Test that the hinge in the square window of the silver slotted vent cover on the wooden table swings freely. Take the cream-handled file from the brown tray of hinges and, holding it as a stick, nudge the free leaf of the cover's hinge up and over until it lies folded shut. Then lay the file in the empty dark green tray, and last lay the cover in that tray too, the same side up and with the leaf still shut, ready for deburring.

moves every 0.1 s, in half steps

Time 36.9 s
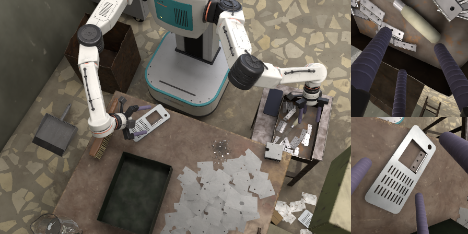C568 R435885404552575540559434546116e384836475 L623921411504587451497549587076e541813419

L469502524528514498500e445528487
R502500502 L471506512528514498488
R512510499 L474512504528514498500
R522520497 L478516499528514498496
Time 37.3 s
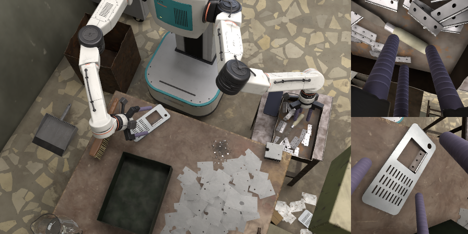C568 R437887403552575541559434546116e385836475 L616924413501596473509527596046e530819417

R520526497 L482520495530514498500
R512526499498500500500 L486524495530514498500e465548492
R506526502 L486524495528514498500e472550494
R502522502500500500486 L488524497526514498493e480546495
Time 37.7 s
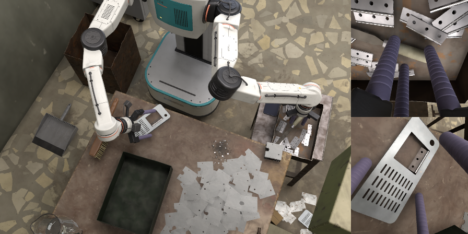C568 R440893402552575540559434546116e387840474 L613929412500600495520505598041e523828415

L492518498516508499500e490530497
R498502504500500500476 L498508500506502500479e498514498
R498500504 L500500502e498510498
R498502502 L500498502498500500490
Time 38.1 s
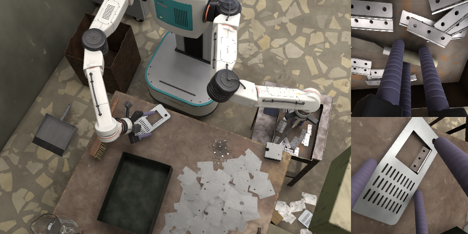C568 R439894402552575541559434546100e388840473 L613932412500600500521500598029e521832415

R496502502 L500498500498502500490
R496504502 L500498500500502500490
hold
hold
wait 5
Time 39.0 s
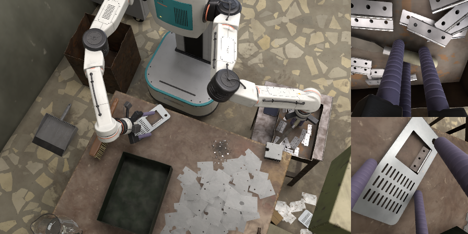C568 R439894402552575541559434546100e389840473 L613932411500600500522500598029e522832415

hold
hold
hold
hold
L498498500
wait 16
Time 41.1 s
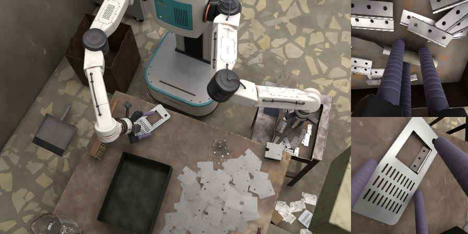C568 R439894402552575541559434546100e389840473 L613932411500600500522500598029e521832415

hold
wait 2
R496484502
R496462502
R500440504
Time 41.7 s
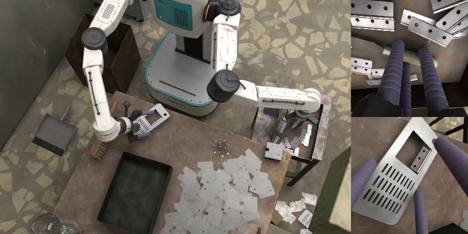C568 R439889402552575541559434546100e388838473 L613932411500600500522500598029e521832415

R502430504e510474501 L500496504
R504418500500506500500e512470499 L504486508498500502500
R508410494500512500500e514462501 L509472511496498504500
R517422485500522500500 L511460513494494504500
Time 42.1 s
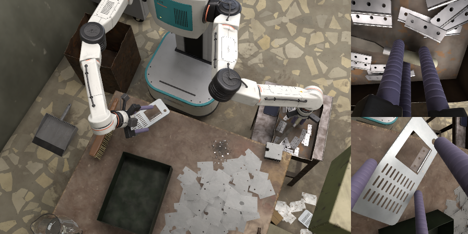C568 R440873401554575538562434543100e389830474 L614929412499600499521501598029e523830415

R527444478500532498500 L511452515492494504500
R528466474500536498500 L511442513492494506500
R526474470498538498500 L511430511491494509500e527450510
R528476470498538498500 L507418510485496513500e533438516
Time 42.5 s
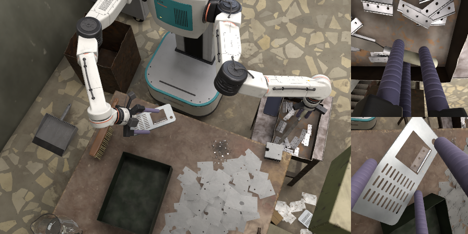C568 R447864393563575521572434523100e386824476 L617915415493599491516509598029e528820417

R526476470498538500500 L498406504479500517500e536422524
R526476472498538500500 L475404489479504519500e522418531
R524476470498538498500 L453414477481508519500e500422534
R522478469498538498500 L428432466485514517500e476438530
